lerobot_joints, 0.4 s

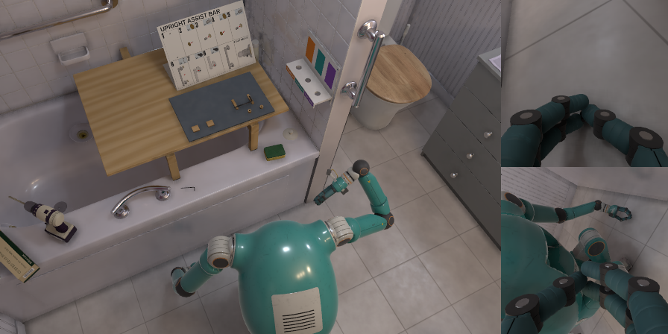R joints 47 64 42 134 -39 100 -60, 329 -216 659, -27 80 -54, 54 -34 -77, 0, tips 0 -6 145, 12 5 146, -12 4 146. L joints 31 37 -11 50 116 -53 -76, 323 306 27, 24 -70 -68, -92 6 -39, 0, tips 0 6 145, 12 -4 146, -12 -8 147. Torso joints 39. Base. Camera -455 264 2329, 51 -11 -85, -18 -98 2
{"right_j1.pos": 47.3, "right_j2.pos": 63.6, "right_j3.pos": 42.2, "right_j4.pos": 134.1, "right_j5.pos": -38.9, "right_j6.pos": 100.3, "right_j7.pos": -60.1, "right_grip.pos": 0, "right_thumb_x.pos": 0.0, "right_thumb_y.pos": -5.9, "right_thumb_z.pos": 144.8, "right_index_x.pos": 11.5, "right_index_y.pos": 4.8, "right_index_z.pos": 145.9, "right_middle_x.pos": -11.5, "right_middle_y.pos": 4.4, "right_middle_z.pos": 146.2, "left_j1.pos": 31.0, "left_j2.pos": 36.9, "left_j3.pos": -11.1, "left_j4.pos": 50.2, "left_j5.pos": 115.7, "left_j6.pos": -53.1, "left_j7.pos": -76.3, "left_grip.pos": 0, "left_thumb_x.pos": 0.0, "left_thumb_y.pos": 5.9, "left_thumb_z.pos": 145.1, "left_index_x.pos": 11.5, "left_index_y.pos": -4.0, "left_index_z.pos": 145.7, "left_middle_x.pos": -11.5, "left_middle_y.pos": -7.8, "left_middle_z.pos": 146.6, "t1.pos": 39.3, "forward.pos": 0.0, "left.pos": 0.0, "turn_left.pos": 0.0}

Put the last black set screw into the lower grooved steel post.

{"right_j1.pos": 47.3, "right_j2.pos": 63.6, "right_j3.pos": 42.2, "right_j4.pos": 134.1, "right_j5.pos": -38.9, "right_j6.pos": 100.3, "right_j7.pos": -60.1, "right_grip.pos": 0, "right_thumb_x.pos": 0.0, "right_thumb_y.pos": -4.4, "right_thumb_z.pos": 144.2, "right_index_x.pos": 11.5, "right_index_y.pos": 3.2, "right_index_z.pos": 144.8, "right_middle_x.pos": -11.5, "right_middle_y.pos": 3.0, "right_middle_z.pos": 145.6, "left_j1.pos": 31.9, "left_j2.pos": 36.4, "left_j3.pos": -11.0, "left_j4.pos": 48.3, "left_j5.pos": 115.7, "left_j6.pos": -53.5, "left_j7.pos": -77.3, "left_grip.pos": 0, "left_thumb_x.pos": 0.0, "left_thumb_y.pos": 2.0, "left_thumb_z.pos": 143.5, "left_index_x.pos": 11.5, "left_index_y.pos": -2.2, "left_index_z.pos": 145.0, "left_middle_x.pos": -11.5, "left_middle_y.pos": -1.8, "left_middle_z.pos": 144.6, "t1.pos": 39.3, "forward.pos": 0.0, "left.pos": 0.0, "turn_left.pos": 0.0}
